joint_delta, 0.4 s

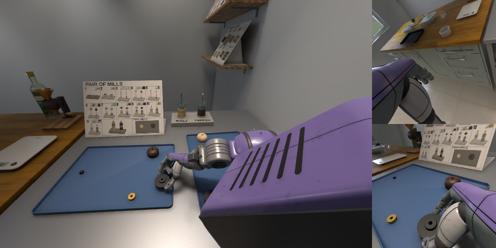R joints -30 70 31 136 43 -31 81, 397 -264 930, 23 61 -76, 94 -35 0, 31, tips 15 15 124, 15 77 126, 6 44 68, -10 40 61. L joints 13 66 65 113 81 -108 1, 328 498 1136, 0 0 -100, -100 0 0, 96, tips 15 12 123, 21 -106 124, 4 -106 125, -13 -107 122. Torso joints 436. Base. Head -52 31. Camera 141 -71 1342, 53 -67 -51, -78 -62 0

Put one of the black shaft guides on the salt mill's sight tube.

R462503588495594488441485t501512498i501486497m500500496r500501497 B500500500 E500500
